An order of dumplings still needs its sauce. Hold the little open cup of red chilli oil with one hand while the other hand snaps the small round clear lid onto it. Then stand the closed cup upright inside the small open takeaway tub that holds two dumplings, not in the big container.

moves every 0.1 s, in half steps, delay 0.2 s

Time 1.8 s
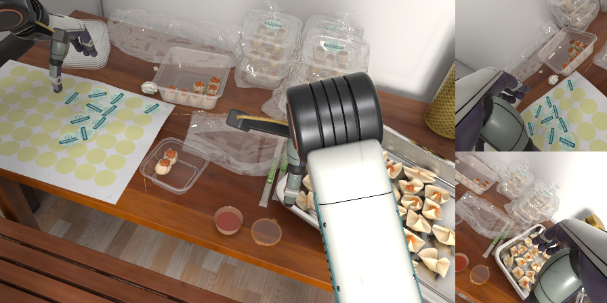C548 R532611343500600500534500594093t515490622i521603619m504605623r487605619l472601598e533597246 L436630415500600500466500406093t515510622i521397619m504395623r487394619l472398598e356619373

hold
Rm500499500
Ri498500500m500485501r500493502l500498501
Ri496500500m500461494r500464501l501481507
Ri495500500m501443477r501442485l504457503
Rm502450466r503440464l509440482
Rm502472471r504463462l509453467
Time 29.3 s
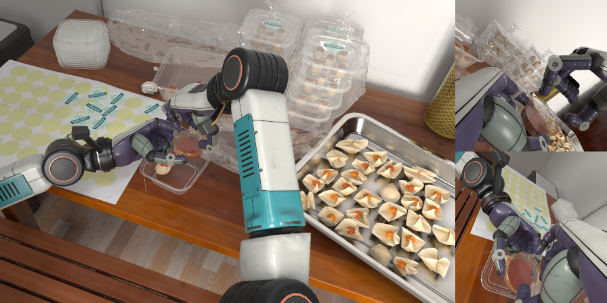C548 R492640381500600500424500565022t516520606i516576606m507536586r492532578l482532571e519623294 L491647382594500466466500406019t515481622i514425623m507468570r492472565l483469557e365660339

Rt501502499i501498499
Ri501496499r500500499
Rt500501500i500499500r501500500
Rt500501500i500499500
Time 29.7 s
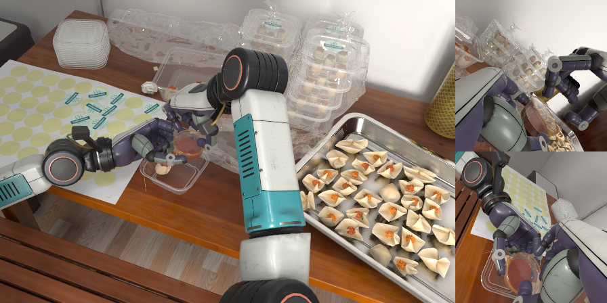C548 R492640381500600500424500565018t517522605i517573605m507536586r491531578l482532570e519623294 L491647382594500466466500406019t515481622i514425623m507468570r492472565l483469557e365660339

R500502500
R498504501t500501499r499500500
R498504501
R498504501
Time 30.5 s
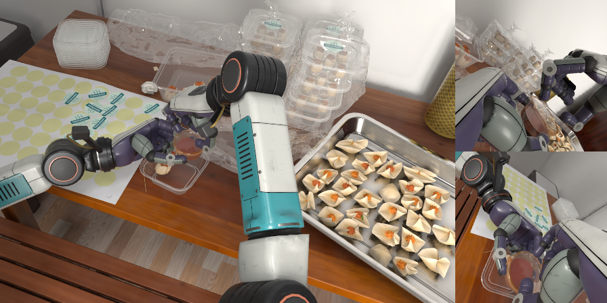C548 R492642382500600500424500565017t517523604i517573605m507536586r491532579l482532570e518624294 L491647382594500466466500406019t515481622i514425623m507468570r492472565l483469557e365660339

R499506498
R500506500
R500506500
R499508498
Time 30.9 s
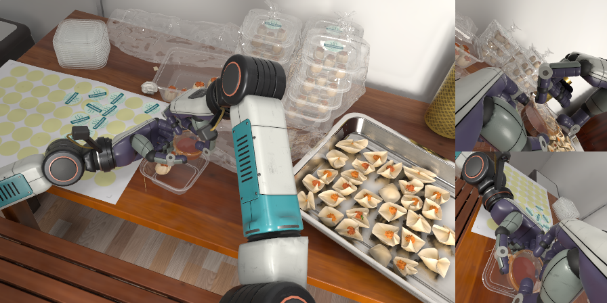C548 R492643382500600500424500565017t517523604i517573605m507536586r491532579l482532570e518625293 L491647382594500466466500406019t515481622i514425623m507468570r492472565l483469557e365660339

R499510498
R500510500 L500498500499500498500
R500512500
R499514498
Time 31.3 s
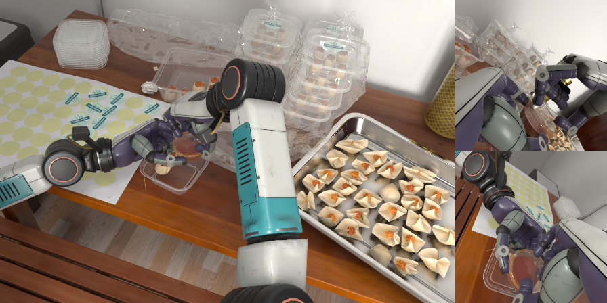C548 R492645382500600500424499565017t517523604i517572605m507536586r491532579l482532570e518625293 L491648382594500466466500406019t513481622i514424623m507468570r492472565l483469557e365660339

R499514498i499501501 L499492498
R499516498
R499516498t500500501
R501516497
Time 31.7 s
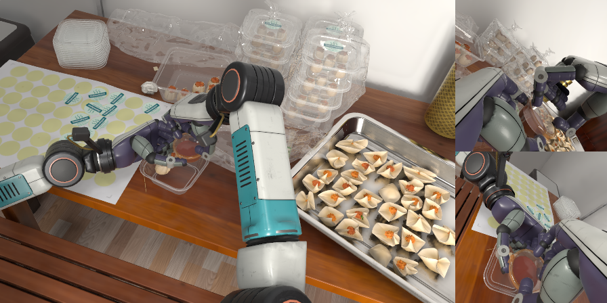C548 R492646382499600501424499565017t517523604i517573604m507536586r491532579l482532570e518626292 L490648382594500466466500406019t509480621i514424623m507468570r492472565l483469557e365660339

Ri499501502
hold
hold
R502500499 Lt507489499i502514499
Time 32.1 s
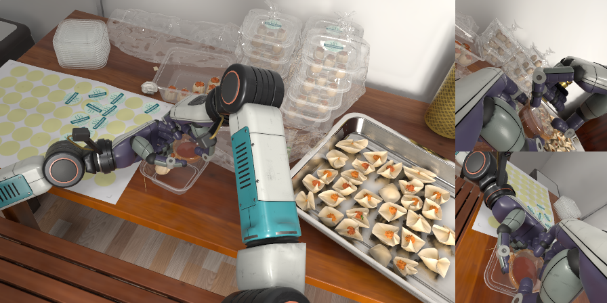C548 R492646382499600501424499564017t517523604i517573605m507536586r491532579l482532570e518626292 L491648382594500466466500406019t508480621i514424623m507468570r492472565l483469557e365660339

R502488499i499501502 Lt507491499i502511499
R499480498t499499501 Lt506493499i502510499m500500501
R499472498 Lt505495500i502508500m500500503r499499500l501500503
R500464500t500499500 Lt501495499i501506500m500500505r499499501l500500504
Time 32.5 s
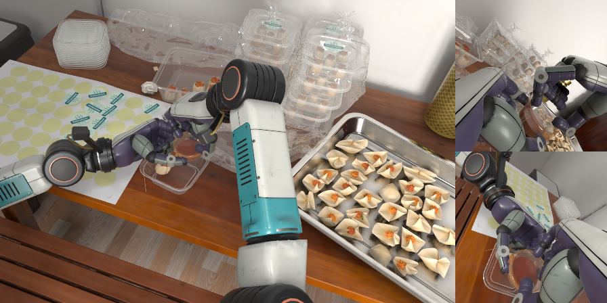C548 R492644381500600500424500565017t517523605i517573606m507536586r491532579l482532570e518625293 L491647382594499466466500406020t512481622i514424623m507467570r492472565l483469557e365660340

R500462500i500500499e507478508 Lt500495499m500499505r499499503l500500505
R500476500t500500499 Lt500495499m500499505r500499503l500499505
R499492498i500499499 Lt501496500i501505500m500499505r500499503l501499505
Lm500499504r500500502l501499504
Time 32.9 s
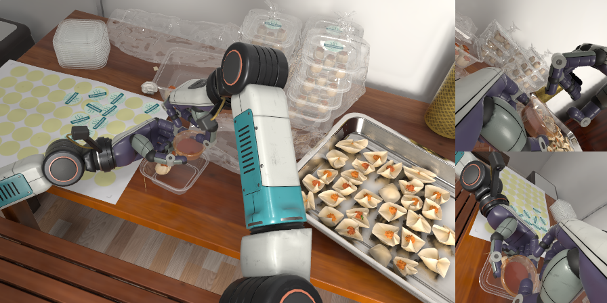C548 R492637381500600500424500565018t517522605i517573606m507536586r491532579l482532570e519621294 L491647382594499466466500406022t513482622i515424623m507467575r492470569l483469561e365660339

R500498500 Lm500499503r500500502l500500504
Lm500499503
Rt501498503i500502503
Rt503490511i498515511
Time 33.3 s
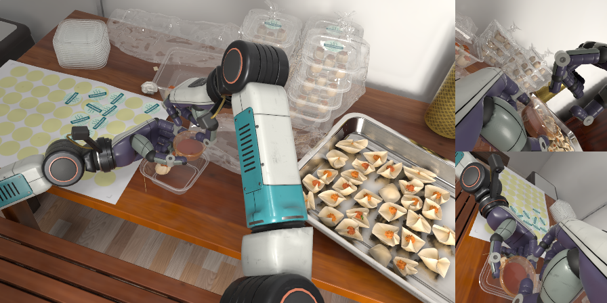C548 R492637381500600500424500565017t517522604i517573606m507536586r491532579l482532570e519621294 L491647382594500466466500406023t513483622i516424623m507466580r492470573l482469565e365660339

Rt498480516i497528512 Li500504500r499500500
Rt497476514i499525508
Rt496478507
Rt500488501
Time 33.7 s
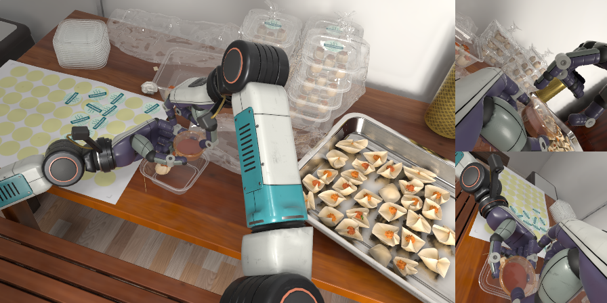C548 R492637382500600500424500565054t515500622i514601619m507536586r491532579l482532570e519621294 L491647382594500466466500406023t513483622i515423623m507466581r491470573l482469565e365660339

Rt502494500i501502500
Rt501497500
Rt499502500i500499500
R499506498t499507500i500495502
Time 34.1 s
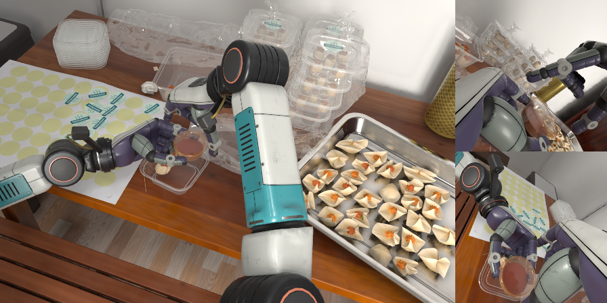C548 R492637382500600500424500565065t516490622i516603618m507536586r491532579l482532570e519621294 L491647382594500466466500406023t513483622i515423623m507466581r491470573l482469565e365660339

R499512498503500501500t499510499i500493502
R499514498t500511500i500491503
R499514498501500502500t500504500i500492502 Lm500500501l501499502
R499514498501500502500t500504500i500497501 Lt501496499
